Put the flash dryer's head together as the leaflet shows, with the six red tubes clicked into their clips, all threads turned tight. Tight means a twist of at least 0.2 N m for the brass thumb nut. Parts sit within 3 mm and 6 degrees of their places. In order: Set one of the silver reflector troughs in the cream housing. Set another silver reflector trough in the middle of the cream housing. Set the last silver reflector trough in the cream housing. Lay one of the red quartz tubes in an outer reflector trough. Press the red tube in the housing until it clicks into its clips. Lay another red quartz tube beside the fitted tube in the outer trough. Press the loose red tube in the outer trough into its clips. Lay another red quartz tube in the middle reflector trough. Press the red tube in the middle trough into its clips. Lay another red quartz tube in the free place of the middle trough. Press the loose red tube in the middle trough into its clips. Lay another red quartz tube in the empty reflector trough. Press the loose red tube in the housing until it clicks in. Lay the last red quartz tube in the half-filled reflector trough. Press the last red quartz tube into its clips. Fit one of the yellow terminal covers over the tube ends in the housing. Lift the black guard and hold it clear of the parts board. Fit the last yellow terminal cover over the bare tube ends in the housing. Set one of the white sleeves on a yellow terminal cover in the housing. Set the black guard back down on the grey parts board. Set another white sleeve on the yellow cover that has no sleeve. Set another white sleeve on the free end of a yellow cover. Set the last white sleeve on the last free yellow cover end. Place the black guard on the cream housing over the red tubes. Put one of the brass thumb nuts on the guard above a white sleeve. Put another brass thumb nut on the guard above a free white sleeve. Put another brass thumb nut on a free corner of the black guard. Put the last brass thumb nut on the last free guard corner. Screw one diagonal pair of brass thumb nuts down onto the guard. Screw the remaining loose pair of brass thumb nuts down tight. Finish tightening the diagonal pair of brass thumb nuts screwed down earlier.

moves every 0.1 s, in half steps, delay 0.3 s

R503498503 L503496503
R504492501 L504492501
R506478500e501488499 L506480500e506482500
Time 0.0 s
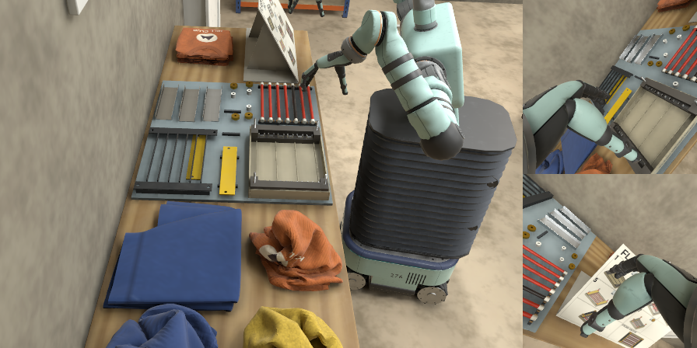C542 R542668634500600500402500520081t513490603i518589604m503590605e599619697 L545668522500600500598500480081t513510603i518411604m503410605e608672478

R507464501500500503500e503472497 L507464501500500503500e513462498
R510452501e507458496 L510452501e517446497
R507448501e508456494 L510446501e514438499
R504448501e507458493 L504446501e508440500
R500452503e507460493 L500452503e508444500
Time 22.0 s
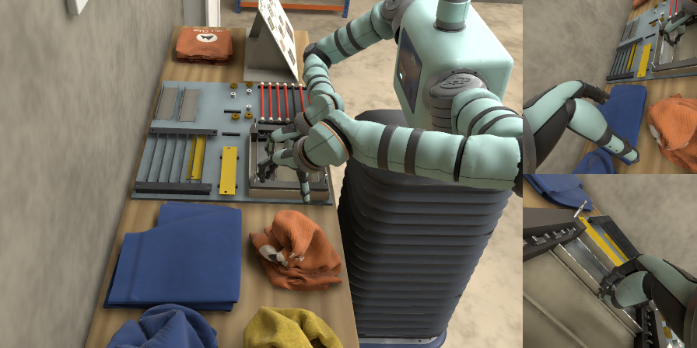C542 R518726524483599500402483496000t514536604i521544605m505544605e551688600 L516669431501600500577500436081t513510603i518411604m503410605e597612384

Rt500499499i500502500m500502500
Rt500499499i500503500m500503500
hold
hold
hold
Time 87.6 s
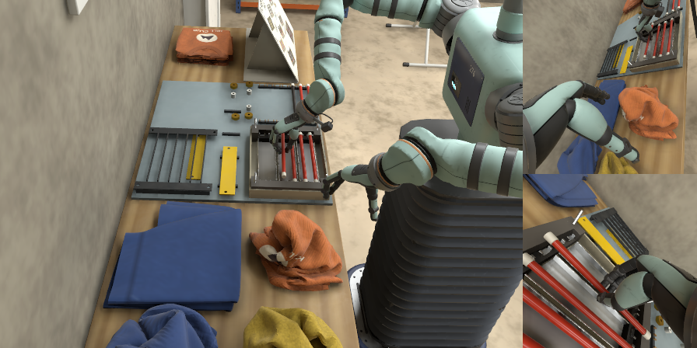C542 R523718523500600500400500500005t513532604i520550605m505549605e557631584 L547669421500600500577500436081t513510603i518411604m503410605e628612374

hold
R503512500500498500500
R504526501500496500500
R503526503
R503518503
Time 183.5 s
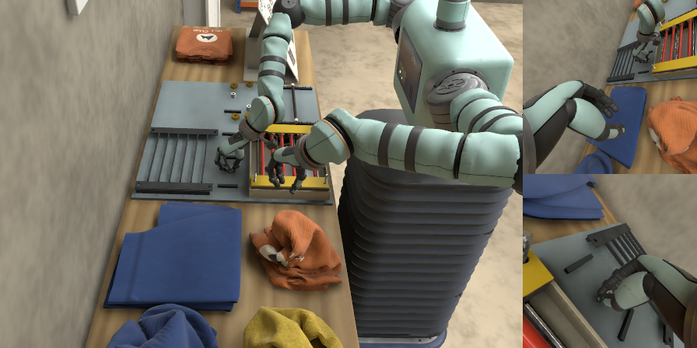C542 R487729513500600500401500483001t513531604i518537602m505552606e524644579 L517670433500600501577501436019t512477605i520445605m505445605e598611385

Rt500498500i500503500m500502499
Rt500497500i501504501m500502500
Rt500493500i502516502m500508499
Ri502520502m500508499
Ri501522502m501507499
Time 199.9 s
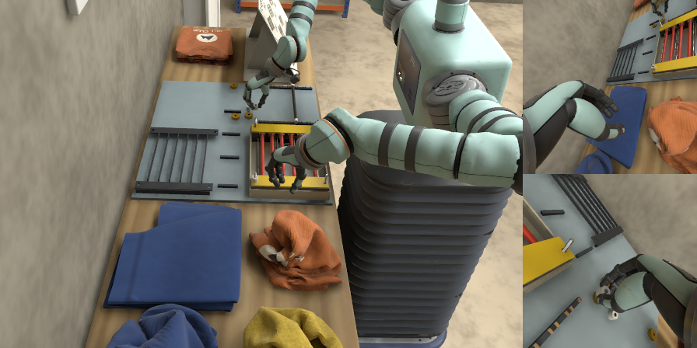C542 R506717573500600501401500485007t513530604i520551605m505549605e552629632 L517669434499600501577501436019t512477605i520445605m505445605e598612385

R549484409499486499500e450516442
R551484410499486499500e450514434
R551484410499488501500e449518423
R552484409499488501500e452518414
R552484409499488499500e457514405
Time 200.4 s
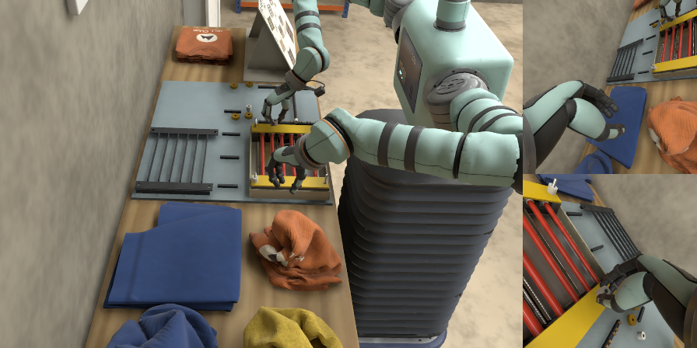C542 R519713548500600500404500473007t513530604i520551605m505549605e539632619 L517670434500600501577501436019t512477605i520445605m505445605e597611385

R552482409499488499500
R551484410500488500500
R552484412500488500500
R552484412497488500500
R551484410497488500500e496500395
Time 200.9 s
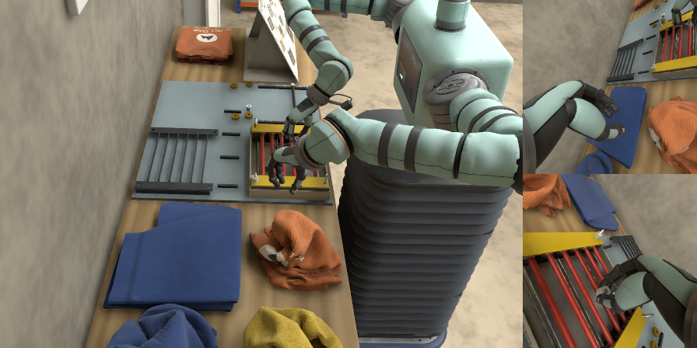C542 R533709522500600500407500462007t513530604i520551605m505549605e527637595 L517670433500600501577501436019t512477605i520445605m505445605e598611385

R548486416500488500500
R536504441500490500500
R520520470
R508514491t501512496i498493498m500494497
R504504501t500510497i498494498m500495498
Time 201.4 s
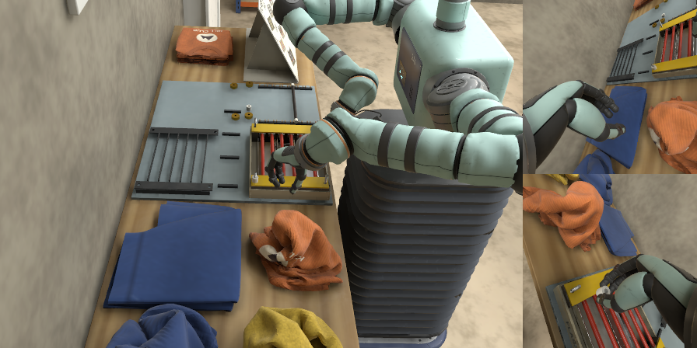C542 R546706498500600500412500452007t513530604i520551605m505549605e524638565 L517670433500600501577501436019t512477605i520445605m505445605e597611385

hold
hold
R501496501
hold
hold
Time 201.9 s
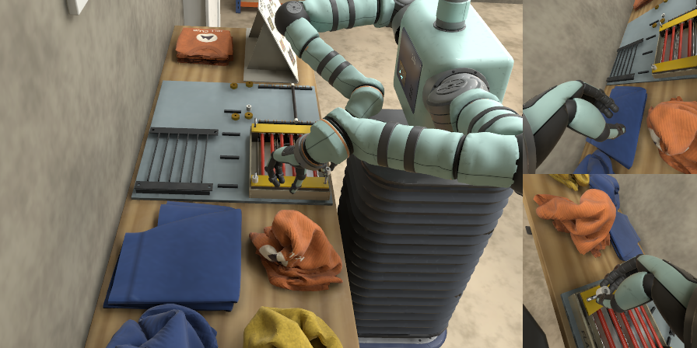C542 R549709494500600500413500450008t513529604i519551605m505549605e525641560 L517670434500600501577501436019t512477605i520445605m505445605e597611385

R502496504t500512496
Ri499493498
hold
Rt501513496
Rm500494497
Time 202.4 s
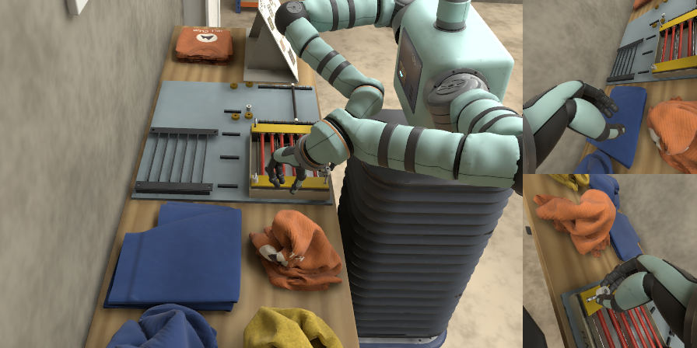C542 R549709494500600500413500450008t513529604i519551605m505549605e525641561 L517670433500600501577501436019t512477605i520445605m505445605e597611385

R503500503t501514495
R503506503499500501500i499492497
R503508503
R503506503t501514495m499493497
R503504503t501515495
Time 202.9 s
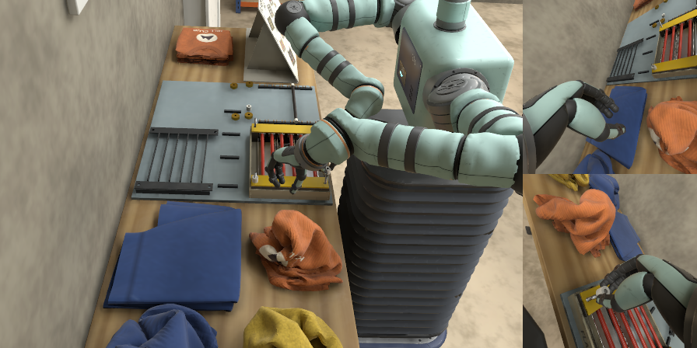C542 R549709494500600500413500450008t513529604i519551605m506549605e525641561 L517670433500600501577501436019t512477605i520445605m505445605e597611385

R501504501
R501502501i499492497
R503502503
R503504503t500510497i499494498m500495498
R501506501
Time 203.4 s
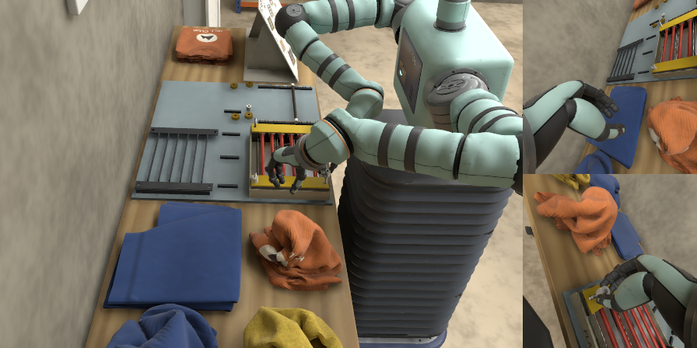C542 R549711494499600499413499450008t513530604i520551605m505549605e525643561 L517670433500600501577501436019t512477605i520445605m505445605e597611385

R501508501
R501508501
R501508501
R503508503
R503508503
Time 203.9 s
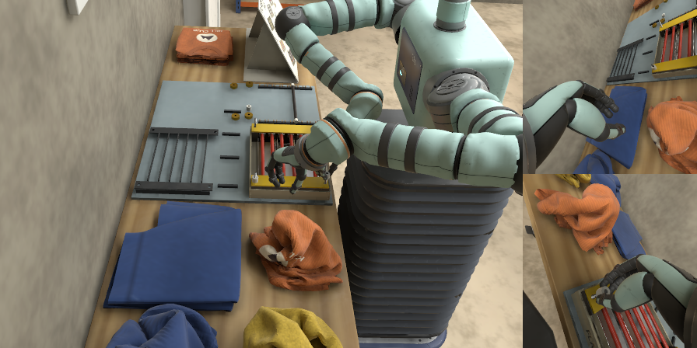C542 R549713494499600499413499450008t513529605i520550605m505549605e525645561 L517670433500600501577501436019t512477605i520445605m505445605e597611385

R501508501
R501508501
R501508501
R501506501
hold
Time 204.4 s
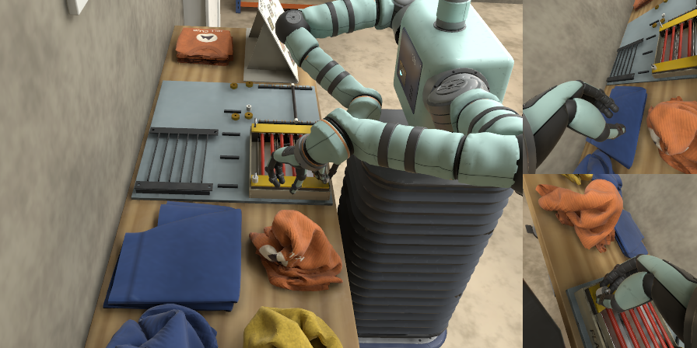C542 R549716494500600499413499450008t513529605i520550605m505549605e526647561 L517670433500600501577501436019t512477605i520445605m505445605e597611385

R503498503
hold
hold
Rt500506498i499497499m500498499
Rt500501500i500499500m500499500
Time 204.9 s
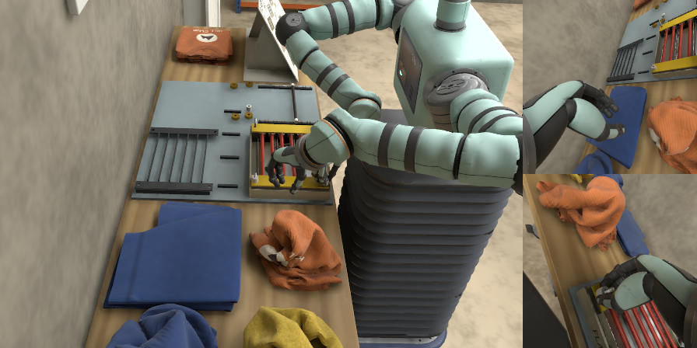C542 R549718494499600499413499450008t513529605i520550605m505549605e526648561 L517670433500600501577501436019t512477605i520445605m505445605e597611385

Rt500499500i500501500m500501500
Rt500499500i500502500m500502500
Rt500498500i500502500m500502500
Rt500498500i500503500m500503500
Rt500496500i500503500m500504500
Ri500502500m500504500
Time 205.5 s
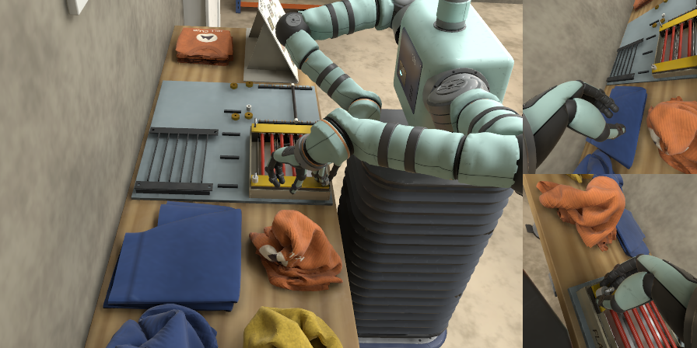C542 R549718494499600499413499450011t513527605i520552605m505550605e526648561 L517670433500600501577501436019t512477605i520445605m505445605e597611385

hold
hold
hold
hold
R498472511t500498500i500502500m500502500
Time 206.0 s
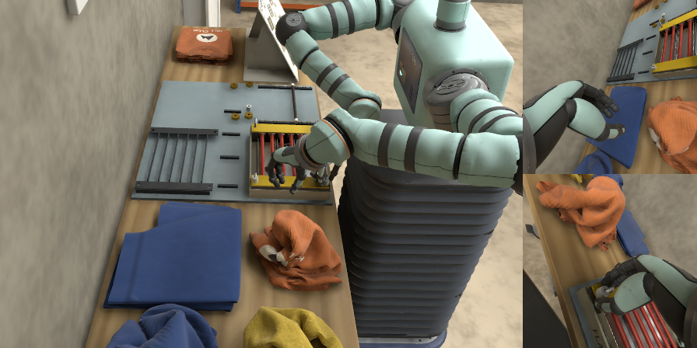C542 R549718494499600499413499450020t512523605i520555605m505555605e526649561 L517670433500600501577501436019t512477605i520445605m505445605e597611385

R490452526500504500500
R475468556500508500500
R462492582500512500500e492478585
R457502594500514500500e499482595
R455504595501514501500e506484599
R455504595501514501500e515484601
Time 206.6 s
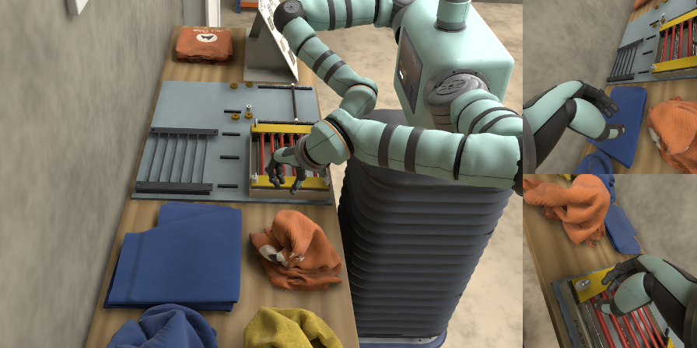C542 R545712502500600499411499454023t512521605i520557605m505557606e524643568 L517670433499600501577501436019t512477605i520445605m505445605e597611385

R455504595500514500500e524482604
R455504595500516500500e530478599
R455504595501516501500e536476594
R455504595503514500500e543476586
R455504595501514499500e548474583
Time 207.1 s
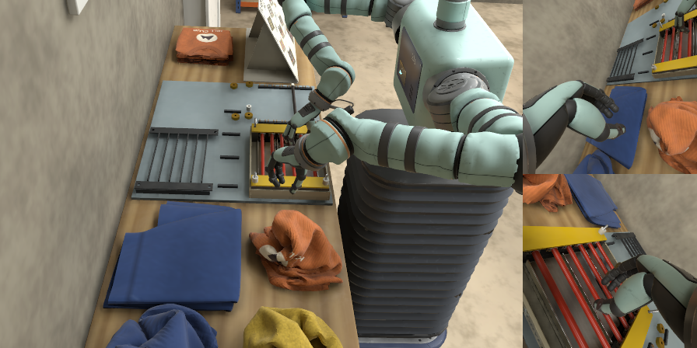C542 R532714528500600499406499466023t512521605i520557605m505557606e527639596 L517670433499600501577501436019t512477605i520445605m505445605e598611385

R457504594500514500500e551474575
R457504594500514500500e552474565
R455504595500514500500e551478553
R454504594501514501500
R455504592501514501500
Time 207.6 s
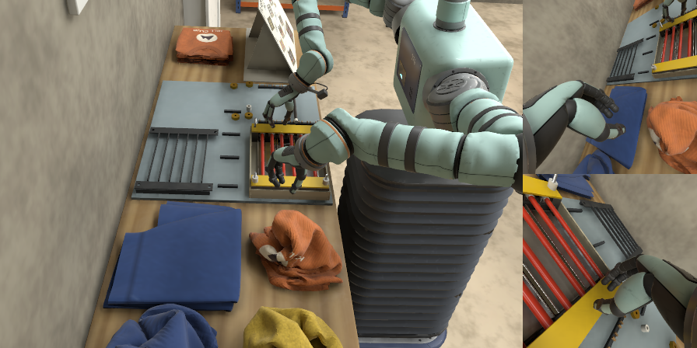C542 R518716556500600499402500480023t512521605i520557605m505557606e542630623 L517670434499600501577501436019t512477605i520445605m505445605e598611385

R455502595500516500500
R455502595500516500500e535486524
R458504589501514501500e525484518
R466502572501510501500
R475500553500508500500
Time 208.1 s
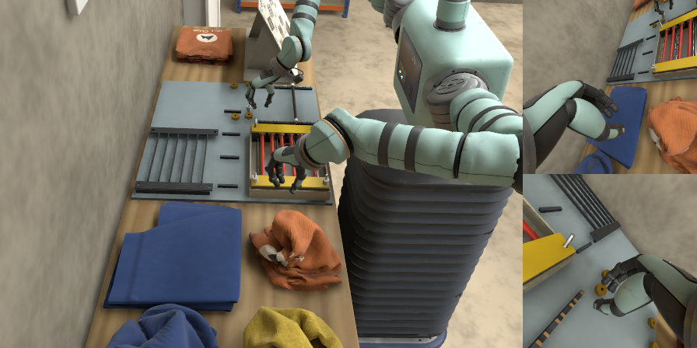C542 R505718582500600499400500494023t512521605i520557605m505557606e555626634 L517670434500600501577501436019t512477605i520445605m505445605e598611385

R487496529
R497498509501502501500
hold
hold
hold
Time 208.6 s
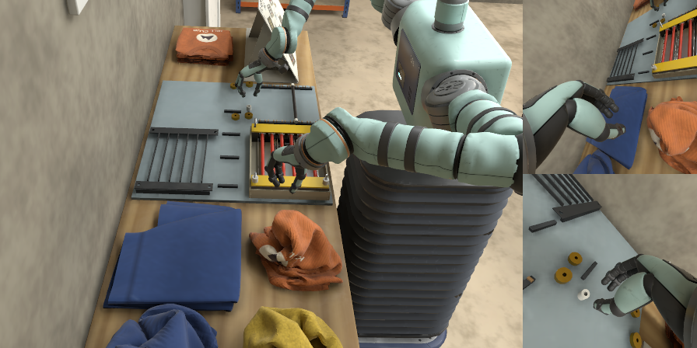C542 R499718594500600499400500500023t512521605i520557605m505557606e558624636 L517669434499600501577501436019t512477605i520445605m505445605e598612385

hold
R503498500
hold
R501498499
hold
R503498500
hold
R503506497
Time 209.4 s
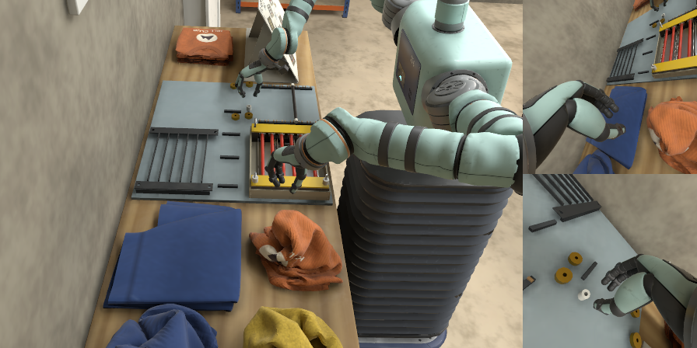C542 R499719594500600500400500500023t512521605i520557605m505557606e558625636 L517669434500600501577501436019t512477605i520445605m505445605e598612385

R504524490
R502532489
R501530490
R501524493
R503520497
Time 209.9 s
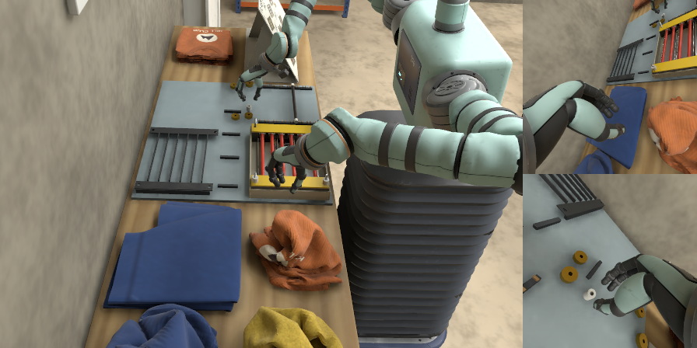C542 R499722592500600500400500500024t512521605i520557605m505557606e556627635 L517669434499600501577501436019t512477605i520445605m505445605e598612385

R503514500500500500500
hold
hold
Rt500505500i500497500m500497500
R501498501t500507500i500495500m500494500
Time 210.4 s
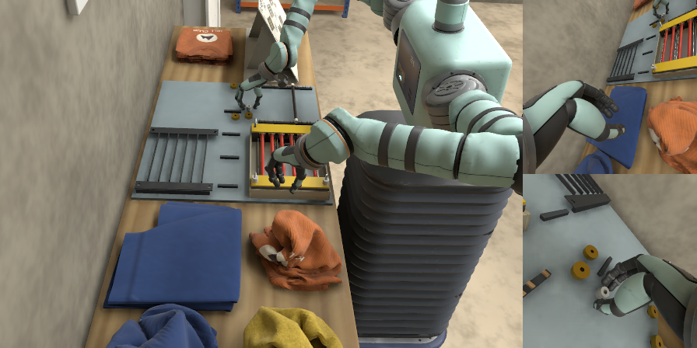C542 R499729591500600500400500500024t512521605i520557605m505557606e554632634 L517669434499600501577501436019t512477605i520445605m505445605e598612385

hold
Rt500506500i500495500m500494500
Rt500506500i500495500m500494500
Rt500501500i500495500m500494500
Rt501507497i499498499m500498498
Rt502514495i498496498m500496497
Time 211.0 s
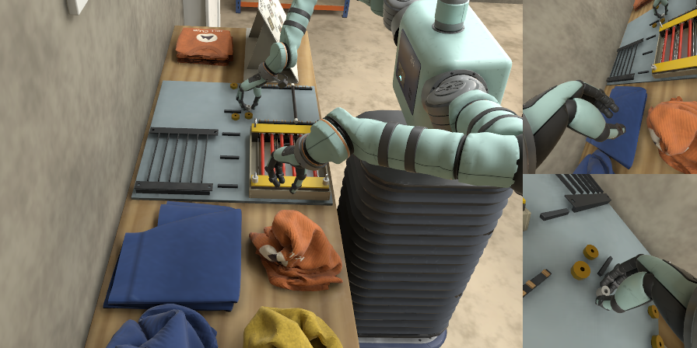C542 R499729591500600500400500500012t512528605i520552605m505551606e554632634 L517669434500600501577501436019t512477605i520445605m505445605e598612385

Rt502520492i498494497m500494496
Rt502517494i498492497
Ri498490497m499493497
Rt501515495
hold
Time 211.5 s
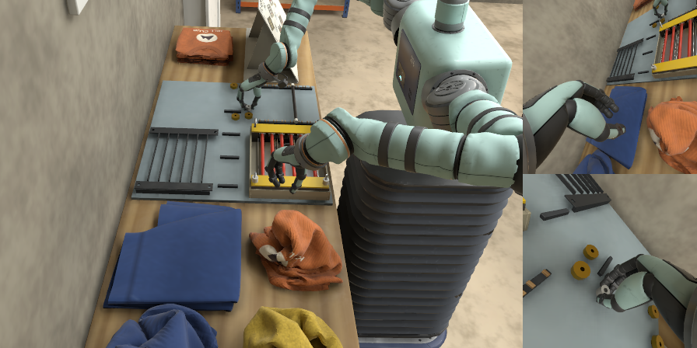C542 R499729591500600500400500500007t513530604i520552606m505549605e554632634 L517670434500600501577501436019t512477605i520445605m505445605e598612385

R501492499
R503468491
R505444477e500464494
R508440447e484466482
R511448418e465480467
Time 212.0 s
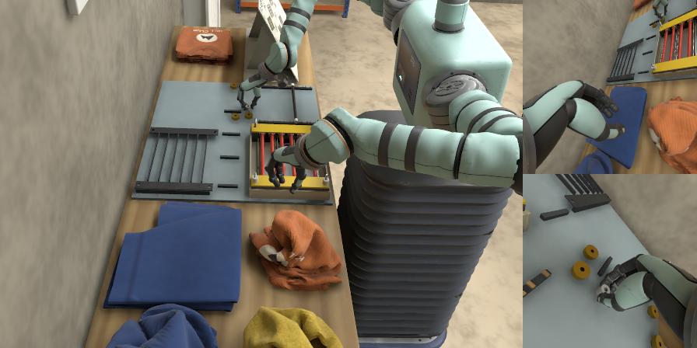C542 R499727591500600500400500501006t512531604i520552606m504547605e554631634 L517670434500600501577501436019t512477605i520445605m505445605e598612385

R512456405e455488458
R511452403i499489496e453480454 L500496500
R515456405e451482447
R514458409e454486444
R510480433e463496455
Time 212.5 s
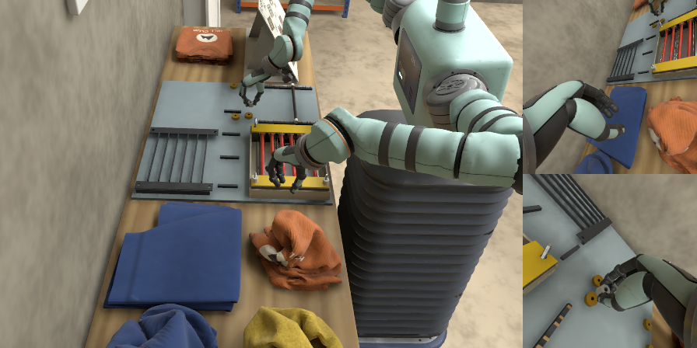C542 R501715575500600500400500501006t512531604i520552606m504547605e548625628 L517669434499600500577501436019t512477605i520445605m505445605e598612385

R507506460e472508466
R504510484
R501500496
hold
hold
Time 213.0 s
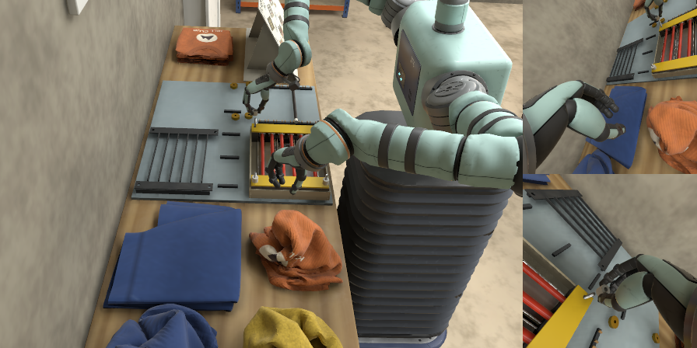C542 R504709554500600500400500501005t511532604i521551605m504547605e537623615 L517670433500600501577501436019t512477605i520445605m505445605e598612385

Rt504514495i497489496m501496498
hold
R502498504
hold
hold
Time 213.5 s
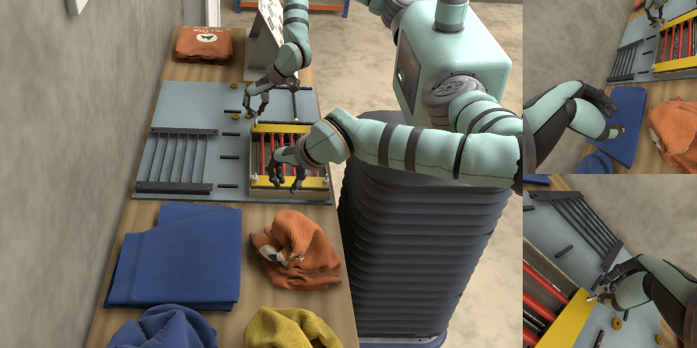C542 R504709553500600500400500500005t512531604i521551605m505547605e537623615 L517670434499600501577501436019t512477605i520445605m505445605e598612385

hold
R503498503
R506502505499500504500
R506504505
R504504504
R503504503
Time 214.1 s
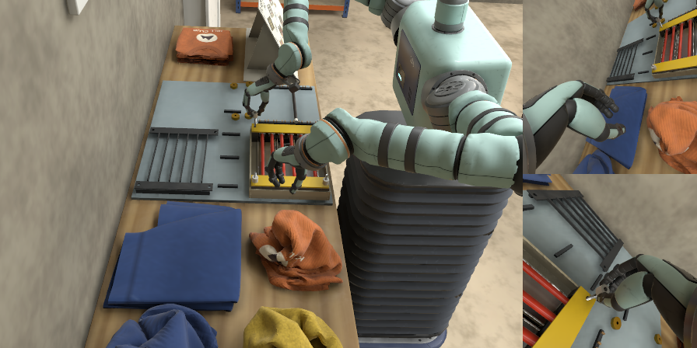C542 R504709554499600500400499500006t513531604i521552606m505547605e537623615 L517670434500600501577501436019t512477605i520445605m505445605e598612385

R501504501
R501504501
R501504501
R501504501
R504506501m500497499
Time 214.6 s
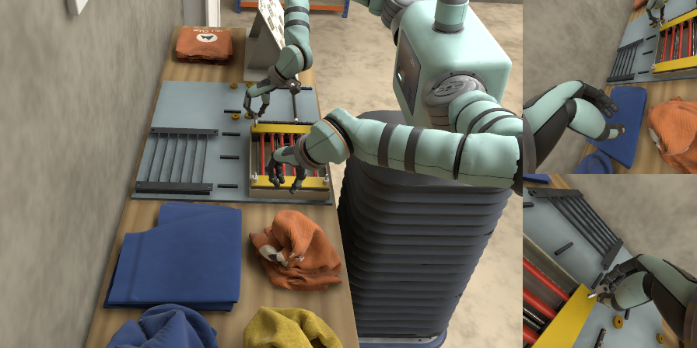C542 R504711555498600500400498500006t513531604i521552606m505547605e537625616 L517670434500600501577501436019t512477605i520445605m505445605e598612385

R503508503
R501508501
R501508501
R501508501
R501508501
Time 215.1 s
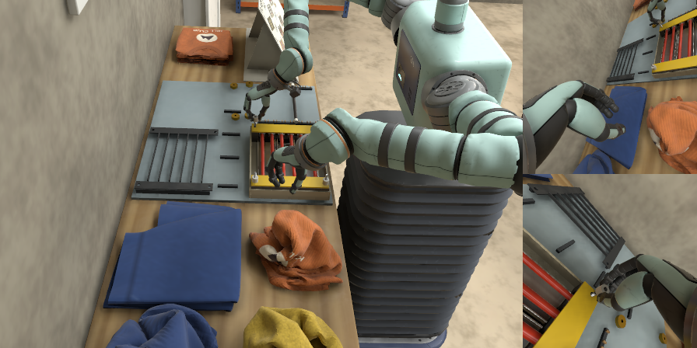C542 R504714555498600499400498500006t513531604i521552606m506547605e537627616 L517670434500600501577501436019t512477605i520445605m505445605e598612385

R501508501
R501508501
R501508501
R501506501
hold
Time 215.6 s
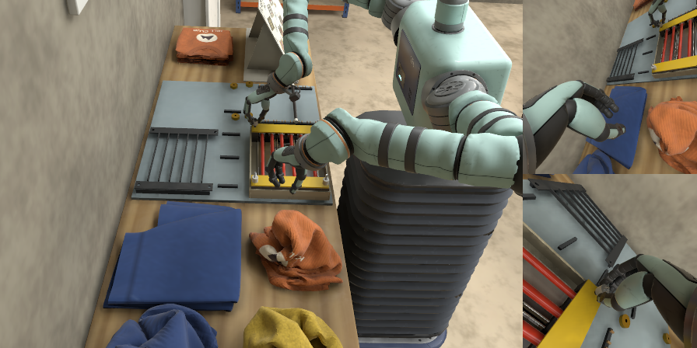C542 R504717555498600499400498500006t513531604i521552606m506547605e536629615 L517670434499600501577501436019t512477605i520445605m505445605e598612385

hold
hold
Rt501508497i498493497m500499499
Rt500501500i500499500m500499500
Rt500499500i500501500m500501500
Rt500499500i500502500m500502500
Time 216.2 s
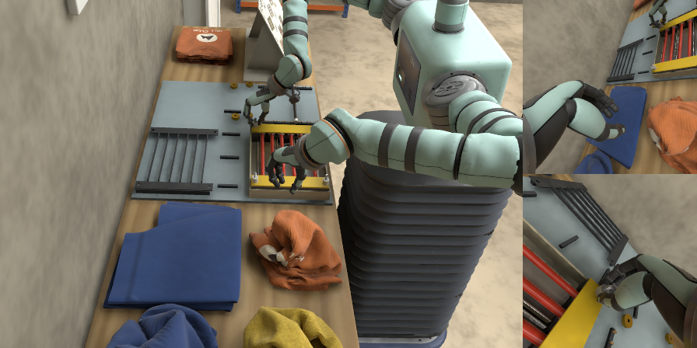C542 R504718555498600499400498500006t513531604i521552605m506547605e536631615 L517670434500600501577501436019t512477605i520445605m505445605e598612385

Rt500498500i500502500m500503500
Rt500498500i500502500m500503500
Rt500495500i500504500m500506500
Ri499502500
Ri499500500
